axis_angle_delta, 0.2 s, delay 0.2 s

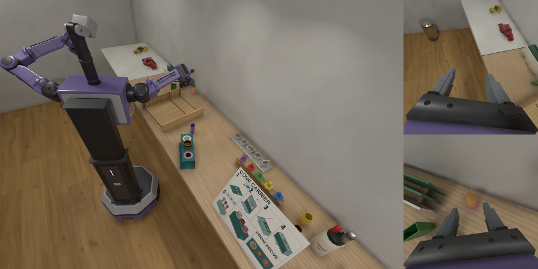R 630 -580 126, 55 -32 -77, -51 -86 0, 56. L 523 227 435, 69 5 -72, 7 -100 0, 70. Base. Camera -938 -479 1065, 69 -11 -71, -8 -99 7

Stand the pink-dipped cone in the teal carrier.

right position: 0.2 -0.7 -0.5; rotation: 0.07 0.20 -0.98 0.9
left position: 0.0 0.1 0.0
base: 0.0 0.0 0.0
